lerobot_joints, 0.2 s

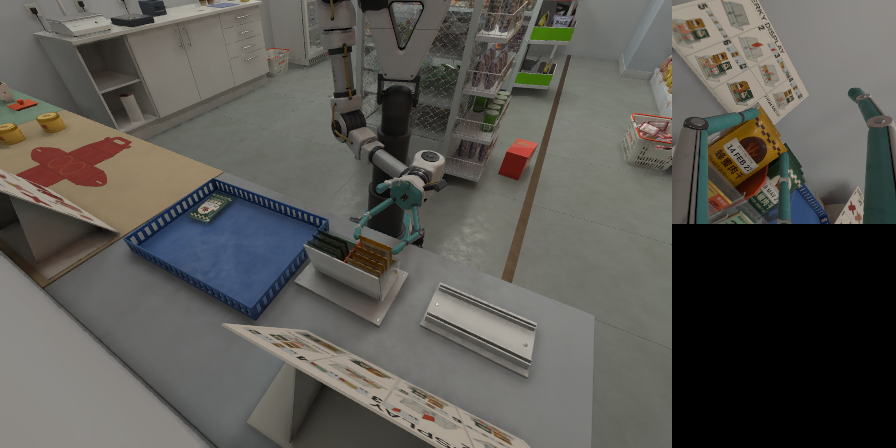R joints 7 -4 -49 79 -90 -66 155, 602 33 164, 95 -30 1, -27 -84 48, 126, tips 0 -50 200, 95 55 195, -42 25 200. Torso joints 418. Base. Camera 1068 83 617, -71 -21 -68, -26 97 -3
{"j1.pos": 7.4, "j2.pos": -4.4, "j3.pos": -48.6, "j4.pos": 78.9, "j5.pos": -89.8, "j6.pos": -66.2, "j7.pos": 155.2, "grip.pos": 72, "thumb_x.pos": 0.0, "thumb_y.pos": -49.7, "thumb_z.pos": 199.7, "index_x.pos": 95.1, "index_y.pos": 54.7, "index_z.pos": 194.6, "middle_x.pos": -42.5, "middle_y.pos": 24.7, "middle_z.pos": 200.5, "t1.pos": 417.5, "forward.pos": 0.0, "left.pos": 0.0, "turn_left.pos": 0.0}

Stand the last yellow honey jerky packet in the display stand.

{"j1.pos": 7.4, "j2.pos": -4.4, "j3.pos": -48.6, "j4.pos": 78.9, "j5.pos": -89.6, "j6.pos": -66.0, "j7.pos": 155.1, "grip.pos": 63, "thumb_x.pos": 0.0, "thumb_y.pos": -38.7, "thumb_z.pos": 198.8, "index_x.pos": 95.1, "index_y.pos": 54.6, "index_z.pos": 194.6, "middle_x.pos": -32.0, "middle_y.pos": 10.9, "middle_z.pos": 199.0, "t1.pos": 417.5, "forward.pos": 0.0, "left.pos": -0.2, "turn_left.pos": 0.0}
